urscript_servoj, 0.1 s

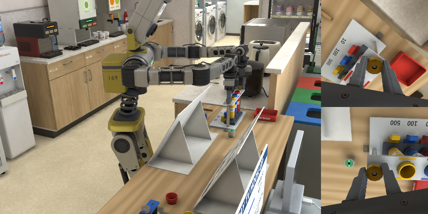R joints 90 4 -90 67 -90 90 -112, 499 22 164, 0 0 -100, 10 99 0, 29. L joints 81 29 -72 60 -104 98 123, 578 231 164, 0 0 -100, 100 8 0, 27. Torso joints 468. Base. Camera 334 -1671 804, -10 92 -37, 99 10 -4
servoj([1.5692, 0.0755, -1.5639, 1.1685, -1.5761, 1.5766, -1.9473]) # right
rq_move(189) # right
servoj([1.4199, 0.5067, -1.2550, 1.0409, -1.8121, 1.7084, 2.1486]) # left
rq_move(192) # left
set_torso([0.468])
set_base([0.000, 0.000, 0.0000])

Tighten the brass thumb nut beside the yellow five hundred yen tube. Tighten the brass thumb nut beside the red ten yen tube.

servoj([1.5691, 0.0754, -1.5637, 1.1680, -1.5761, 1.5768, -1.7908]) # right
rq_move(255) # right
servoj([1.4249, 0.5040, -1.2642, 1.0353, -1.8057, 1.7036, 1.9911]) # left
rq_move(255) # left
set_base([0.000, 0.000, 0.0001])
